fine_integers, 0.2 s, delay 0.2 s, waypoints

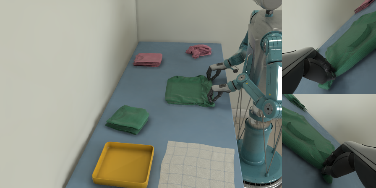R 336 -132 27, 34 0 -94, 94 1 34, 0, tips 15 36 125, 22 51 126, 4 49 127. L 331 142 26, 34 1 -94, -94 -1 -34, 0, tips 15 -38 125, 22 -51 126, 5 -50 126. Base. Camera 446 1649 966, 18 -84 -52, -98 -18 -4
33568,-13161,2664,20178,20451,3604,0,1547,3639,12524,2165,5081,12562,410,4938,12669,33143,14164,2640,-20473,20166,-3496,0,1483,-3761,12501,2183,-5056,12576,537,-5026,12563,0,0,0

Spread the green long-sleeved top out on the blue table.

34560,-13383,2651,20183,20417,3680,0,1980,7356,10652,1824,2783,11336,508,3548,11845,34156,13945,2641,-20447,20135,-3553,0,1958,-7520,10564,1861,-2595,11311,514,-3853,11894,-886,-1,0
